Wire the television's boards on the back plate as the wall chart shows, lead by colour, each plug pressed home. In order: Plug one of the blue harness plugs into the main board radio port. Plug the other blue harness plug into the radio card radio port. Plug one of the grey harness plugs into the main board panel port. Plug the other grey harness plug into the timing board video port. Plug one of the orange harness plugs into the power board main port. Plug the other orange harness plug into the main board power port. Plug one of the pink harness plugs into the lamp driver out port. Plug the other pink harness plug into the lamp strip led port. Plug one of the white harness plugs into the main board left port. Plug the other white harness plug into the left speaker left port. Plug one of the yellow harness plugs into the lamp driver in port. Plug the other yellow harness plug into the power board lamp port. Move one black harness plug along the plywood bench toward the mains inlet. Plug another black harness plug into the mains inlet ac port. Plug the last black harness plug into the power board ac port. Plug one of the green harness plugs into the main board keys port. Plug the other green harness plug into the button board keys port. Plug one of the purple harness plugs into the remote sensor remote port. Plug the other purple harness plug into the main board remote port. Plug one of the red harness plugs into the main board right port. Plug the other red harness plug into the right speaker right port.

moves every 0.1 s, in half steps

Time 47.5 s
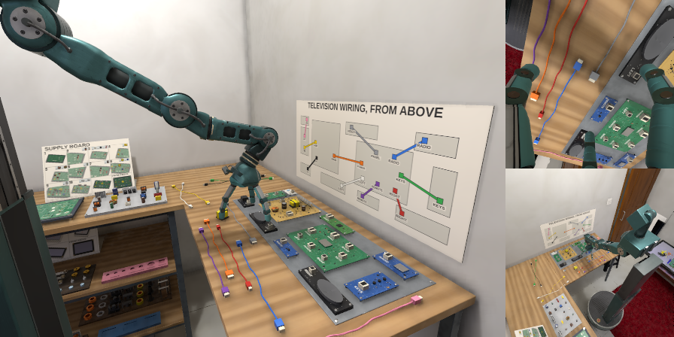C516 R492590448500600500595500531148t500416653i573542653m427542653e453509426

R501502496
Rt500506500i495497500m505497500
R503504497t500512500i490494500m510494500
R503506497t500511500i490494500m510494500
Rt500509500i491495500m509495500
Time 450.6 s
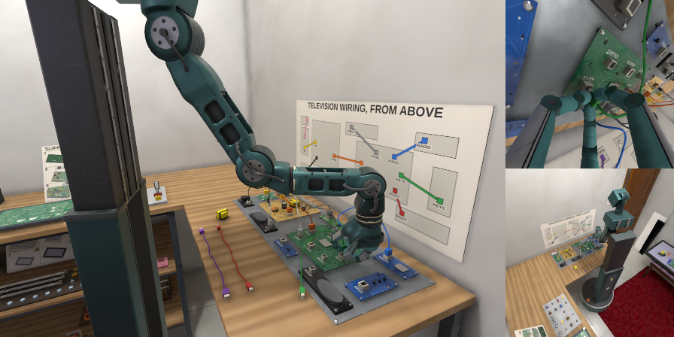C516 R561610417485581557470441575008t500493651i513508651m487507651e494542407

R504496499
R505494498498500495500
R503494497
R503494497
hold
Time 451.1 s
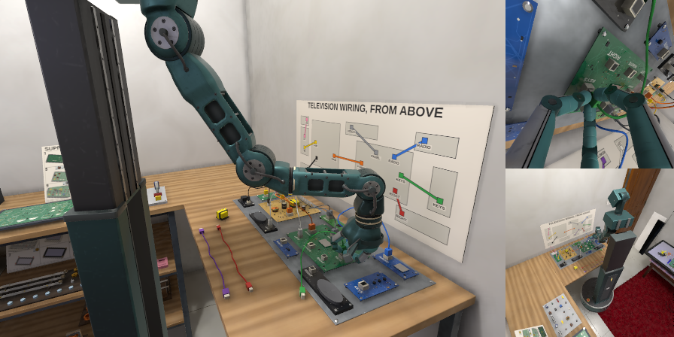C516 R561611417485581557470442575008t500494651i513508651m487507650e494542407

hold
hold
hold
R504494499498500495500
R504500499496500494500
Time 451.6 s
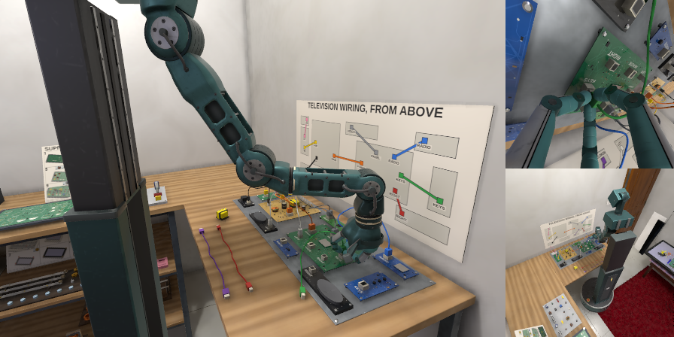C516 R561611417485581557470442575008t500494651i513508651m487507650e494542407

R504502501494500493500
R506504502494500493500t500504498
R506506502494502493500t500507496
R506508502494502493500t500509495
R505504504t500510495
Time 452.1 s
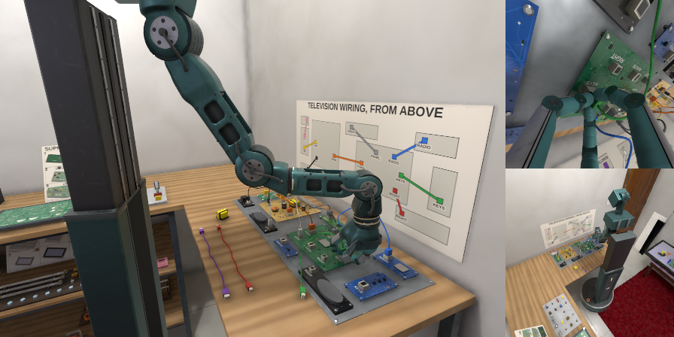C516 R561613417486583554470445578005t500497649i513508650m487508650e494542408

R505504504496500492500
Rt500508497
R504504506
hold
Rt500497501
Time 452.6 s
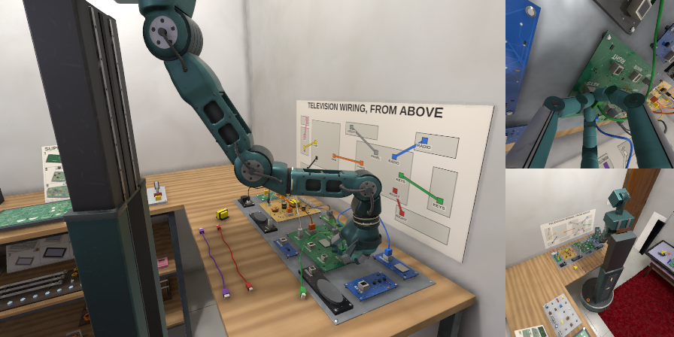C516 R561613416487583553469445578005t500499649i513508650m487508650e494542408

Rt500496501
Rt500495501
Rt500495502
hold
hold
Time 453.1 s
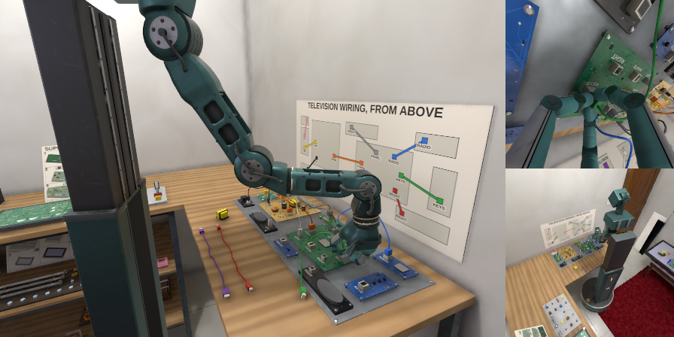C516 R561613417487583554469445578006t500497648i513508650m487508650e494542408

hold
hold
hold
hold
hold
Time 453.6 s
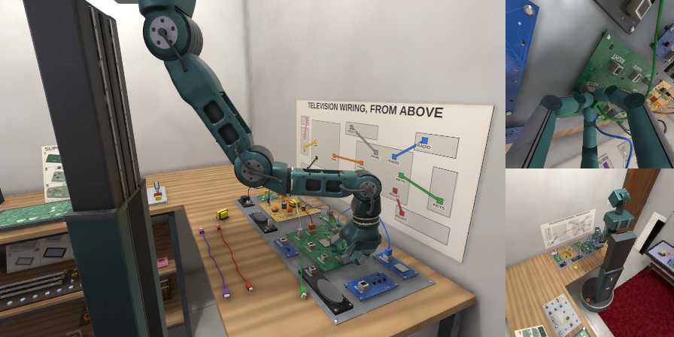C516 R561613417487583554469445578006t500497648i513508650m487508650e494542408

hold
hold
hold
hold
hold
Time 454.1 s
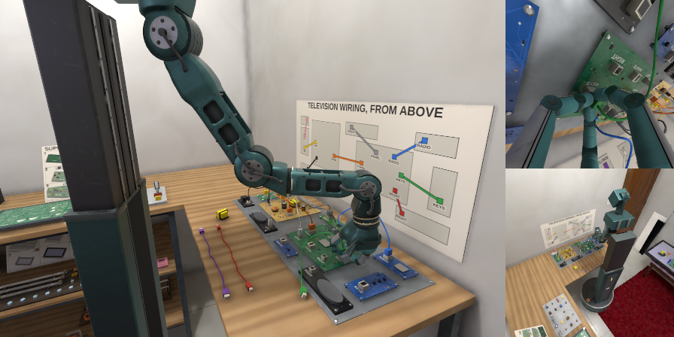C516 R561613417487583554469445578006t500497648i513508650m487508650e494542408

hold
hold
hold
hold
hold
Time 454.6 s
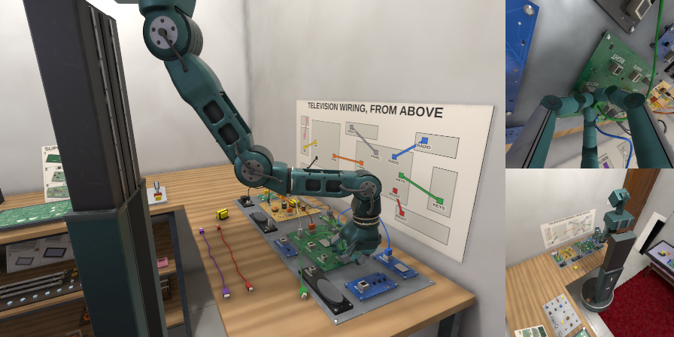C516 R561613417487583554469445578006t500497648i513508650m487508650e494542408

hold
hold
hold
hold
hold
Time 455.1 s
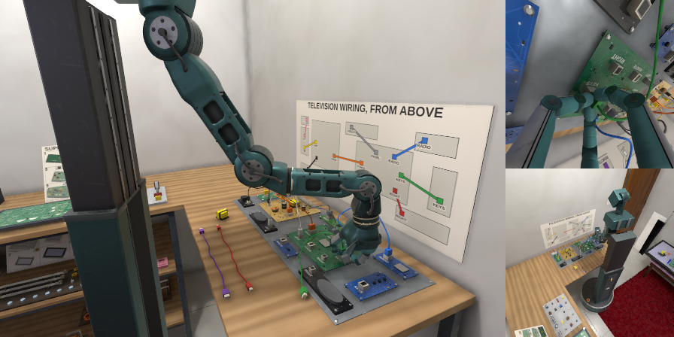C516 R561613417487583554469445578006t500497648i513508650m487508650e494542408

hold
hold
hold
hold
hold
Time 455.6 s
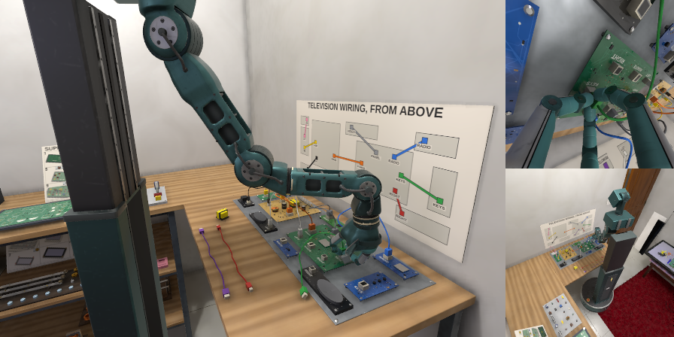C516 R561613417487583554469445578006t500497648i513508650m487508650e494542408

hold
hold
hold
hold
hold
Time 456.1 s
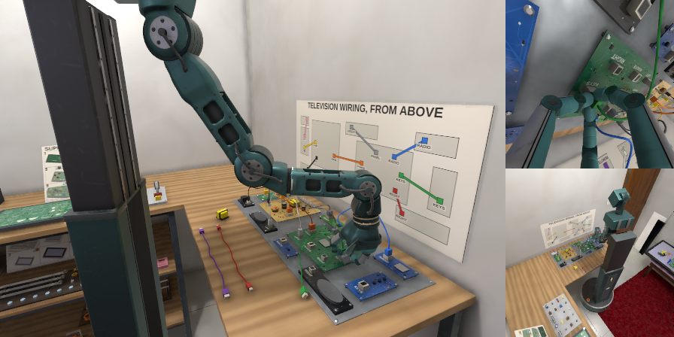C516 R561613417487583554469445578006t500497648i513508650m487508650e494542408

hold
hold
hold
hold
hold
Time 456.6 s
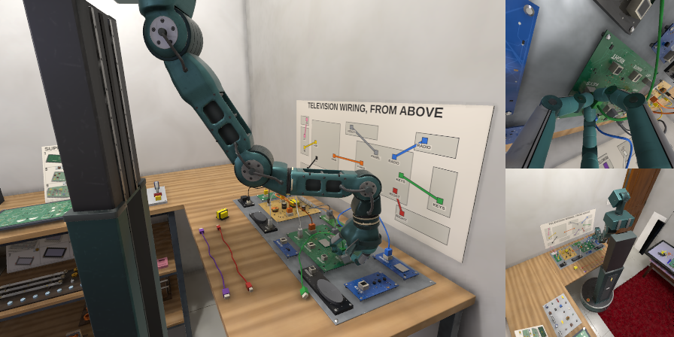C516 R561613417487583554469445578006t500497648i513508650m487508650e494542408

hold
hold
hold
hold
hold
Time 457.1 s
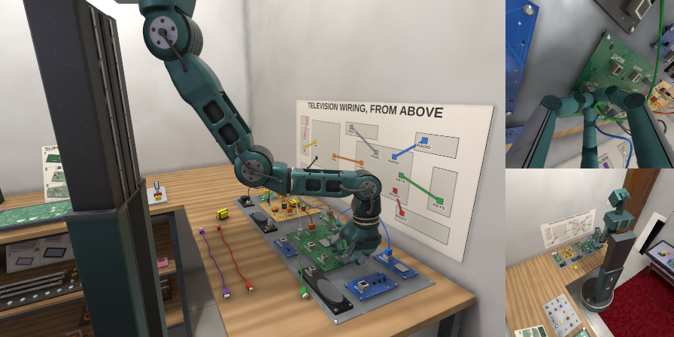C516 R561613417487583554469445578006t500497648i513508650m487508650e494542408

hold
hold
hold
hold
hold
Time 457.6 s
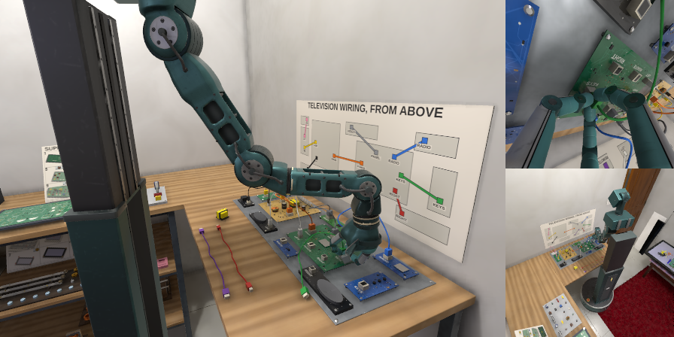C516 R561613417487583554469445578006t500497648i513508650m487508650e494542408

hold
hold
hold
hold
hold
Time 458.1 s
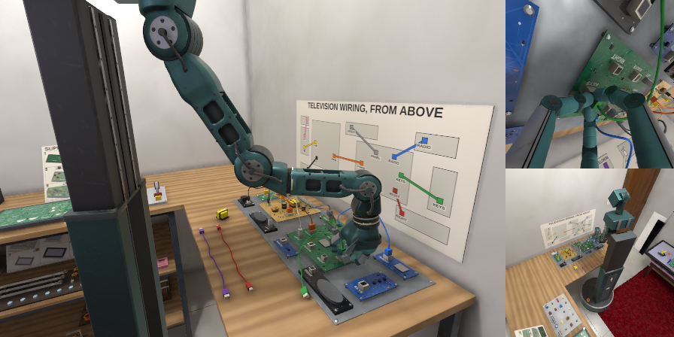C516 R561613417487583554469445578006t500497648i513508650m487508650e494542408

hold
hold
hold
hold
hold
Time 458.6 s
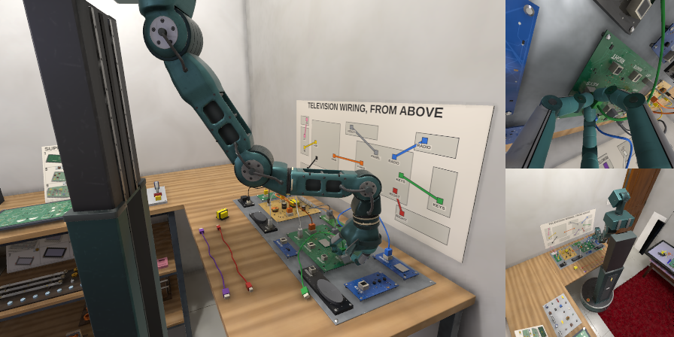C516 R561613417487583554469445578006t500497648i513508650m487508650e494542408

hold
hold
hold
hold
hold
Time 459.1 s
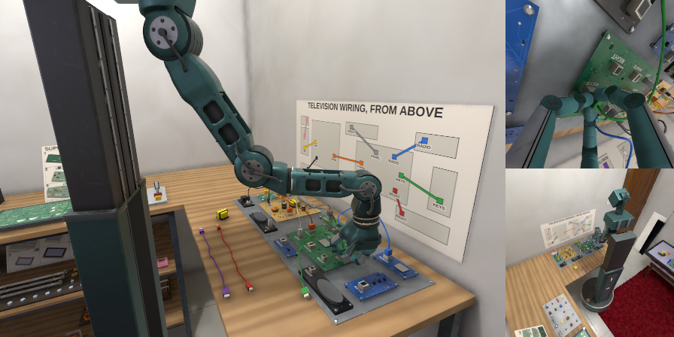C516 R561613417487583554469445578006t500497648i513508650m487508650e494542408

hold
hold
hold
hold
hold
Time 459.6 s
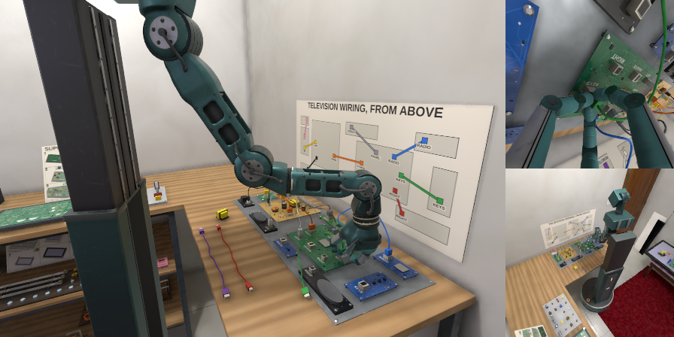C516 R561613417487583554469445578006t500497648i513508650m487508650e494542408

hold
hold
hold
hold
hold
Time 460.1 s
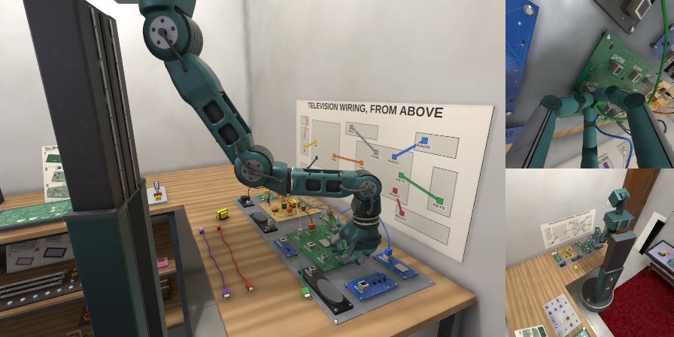C516 R561613417487583554469445578006t500497648i513508650m487508650e494542408

hold
hold
hold
hold
hold
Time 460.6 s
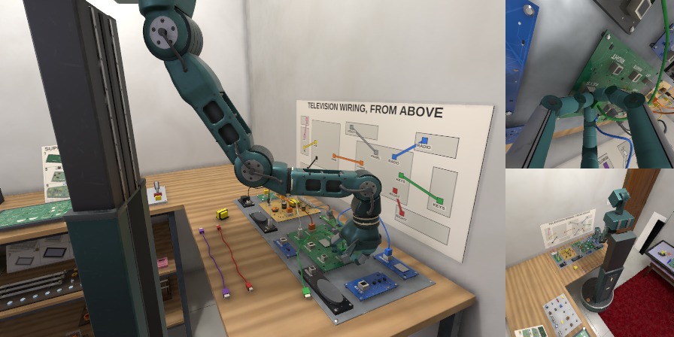C516 R561613417487583554469445578006t500497648i513508650m487508650e494542408

hold
hold
R506500502t500500501i472484478m528484479
R504496499i487492493m513493493
R505492498t500499500i500500501m501500500
R504490495499500496500i501500500m499500500
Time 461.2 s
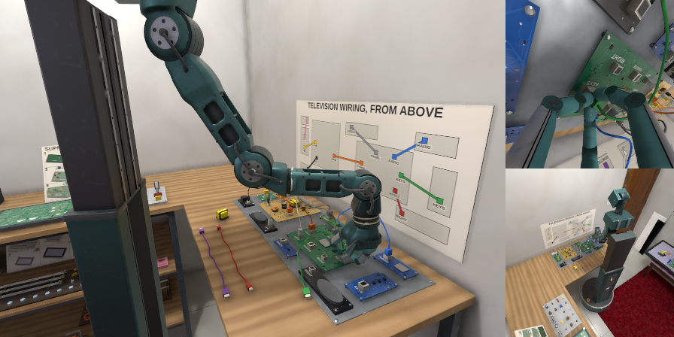C516 R561613416487584553469445578007t500497649i514508651m486508651e493543408

R503488497t500498500i501501500m499500500
R503486497t500497500i501501499m499500499
R504480495t500494500i503502499m497501499
R503470491t500487502i506504500m494504500
R504460482t500487503i506503501m493504501
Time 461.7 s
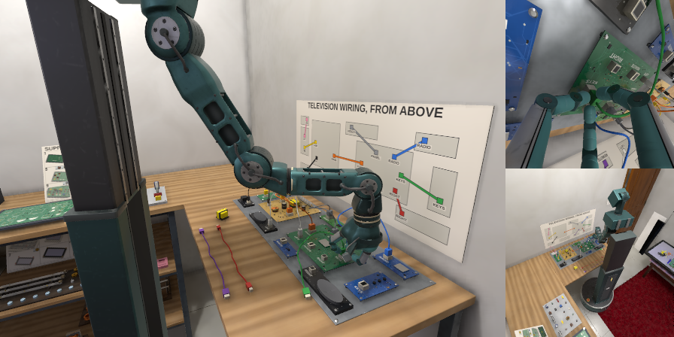C516 R561611416487583553469445578018t500489649i518510651m482510650e493543408

R506450477t500489503i503502502m495503502
R509438469501500498500i499500501m500500501
R509430465t500497501i498499501m502499501
R508430467m503498500
R505436470499500497500
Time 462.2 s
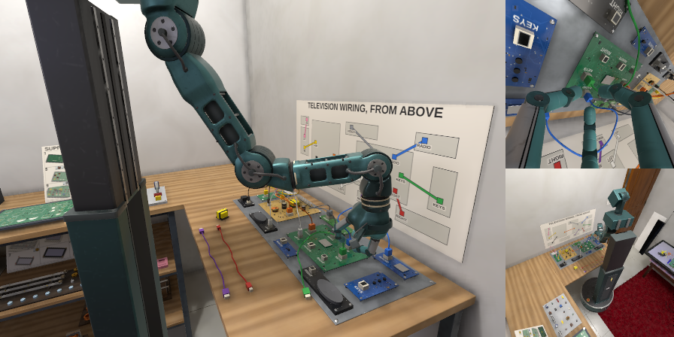C516 R563597409487583554470445578029t500478652i520511653m479512652e494542405

R494438475493498495500
R480438473486494493500
R452448468471486487500
R425460462457478484500
R407478457446476485500
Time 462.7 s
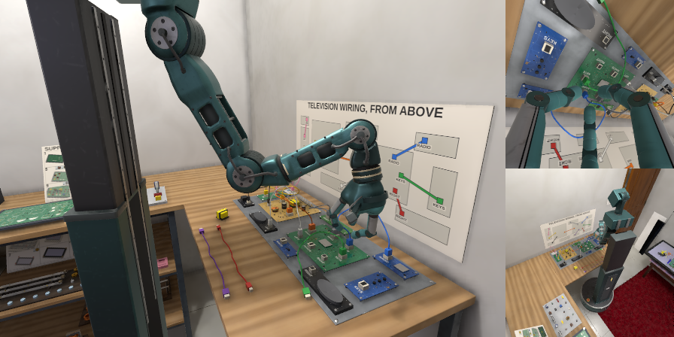C516 R555583400491593535458464584028t500478652i519511653m480511652e486546407

R401492455444476484500
R400512453443474486500
R405534452445474486500
R424568457453476489500
R446594467462480493500
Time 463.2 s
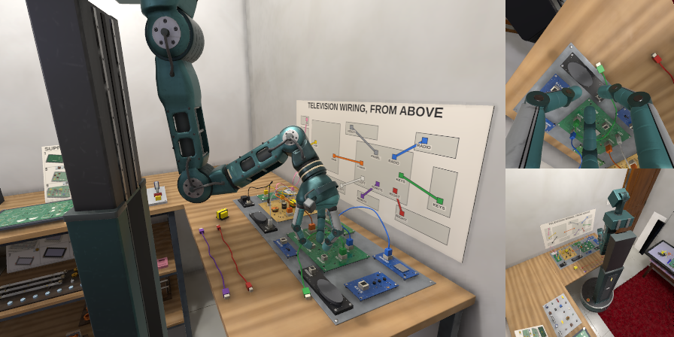C516 R533587388502599488439511579028t500478652i519511653m480511652e453554414

R468600478474484495500
R485588484484488496500
R494568487492494497500
R498548489
R496526492
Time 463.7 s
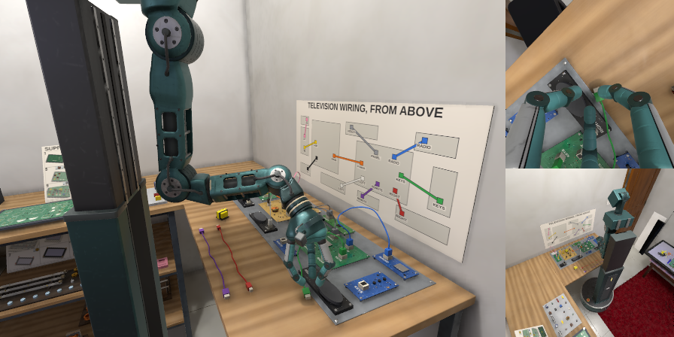C516 R529606383506597475433522571028t500478652i519511653m480511652e442553415

hold
hold
hold
hold
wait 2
R497504497
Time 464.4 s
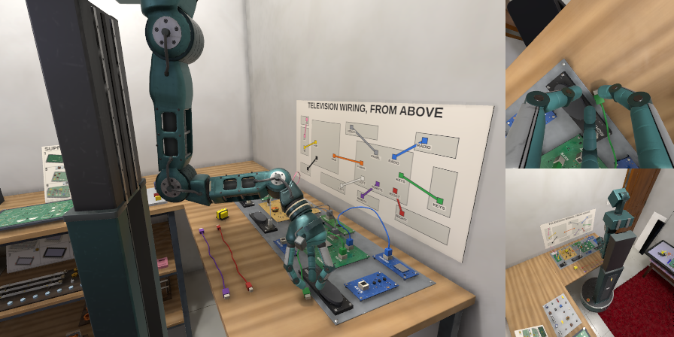C516 R529607383506597475433523571028t500478652i519511653m480511652e442553415

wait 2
R496502499
hold
R496508499
R499518497
R499526497
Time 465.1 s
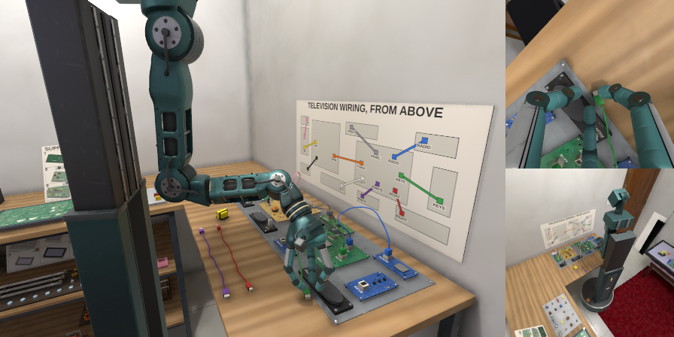C516 R529609383506597475433523571028t500478652i519511653m480511652e442553415

R498530499
R496526499
R496522499
R494518498
R491516497
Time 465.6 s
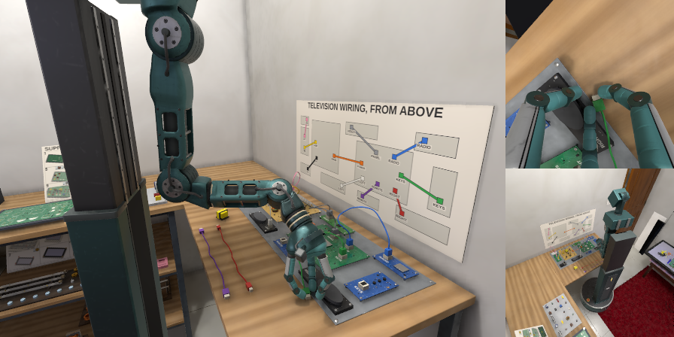C516 R529615383506597475433523571028t500478652i519511653m480511652e443554415

R485512495
R481510493
R480508491
R478506490
R474504490
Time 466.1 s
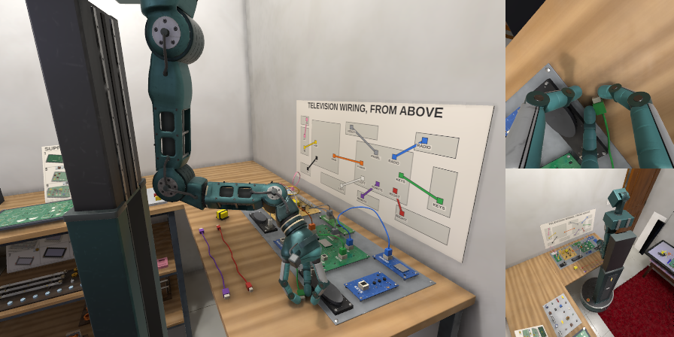C516 R526617381506597475433522571028t500478652i519511653m480511652e440553416

R471502492
R472502490
R472502490
R477502492
R481504493
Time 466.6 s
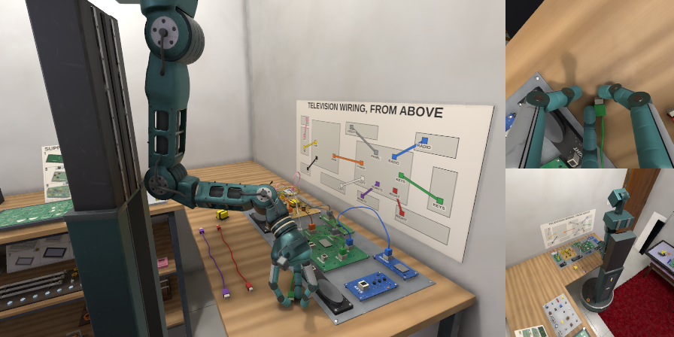C516 R519617380506597475433523571028t500478652i519511653m480511652e434552417

R487502495
R493498495
R497490497
R501478498
R500478500
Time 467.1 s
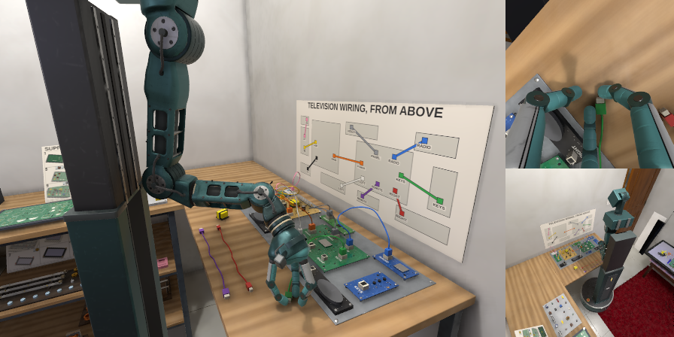C516 R518614379506597475433523571028t500478652i519511653m480511652e433552417

hold
hold
R497502497
hold
R496492499t500499500i501500500
R496472501
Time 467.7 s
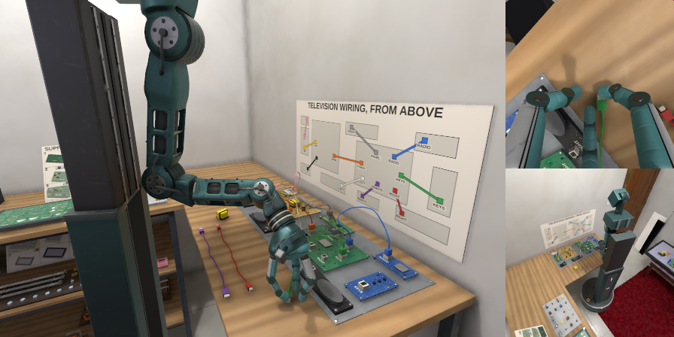C516 R519612380506597475433523571028t500478652i519511653m480511652e433552417

R496448501498502499500
R496428501496506501500
R497410503492514499500
R497394508484524496500
R493404519476534489500
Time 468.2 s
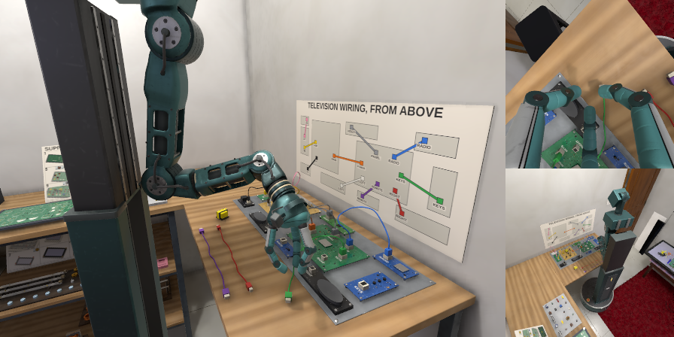C516 R518591381505595468440528575029t500477652i520512653m480511652e434552415

R490436534469540480500
R485476546463540474500
R484506550460538468500
R484530543462532469500
R488550532469526474500
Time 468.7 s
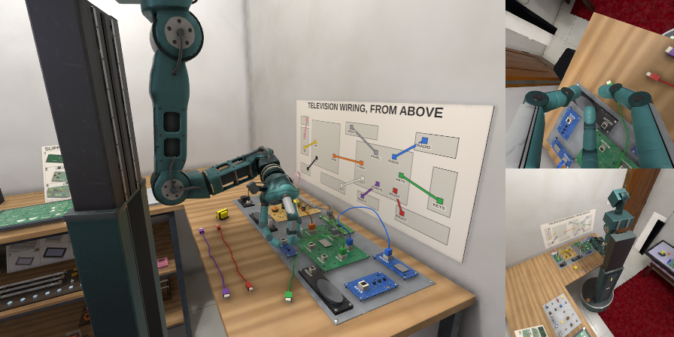C516 R516584390510578439477562575029t500477652i520512653m480511652e440553409

R491558520478520484500
R494552511486514491500
R497536503493506495500
R496518501
hold
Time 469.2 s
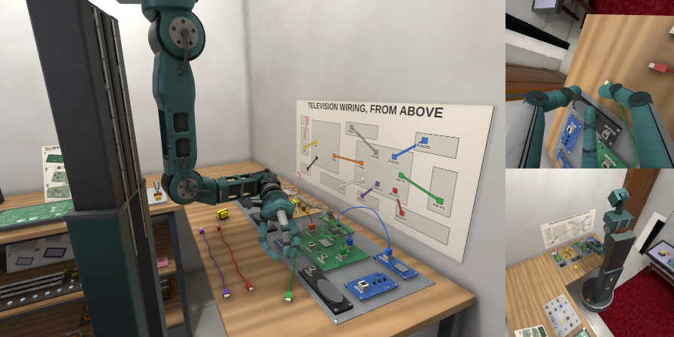C516 R515594392510569428490572568029t500477652i520512653m480511652e446554411

hold
hold
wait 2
R496502501
R495502502
hold
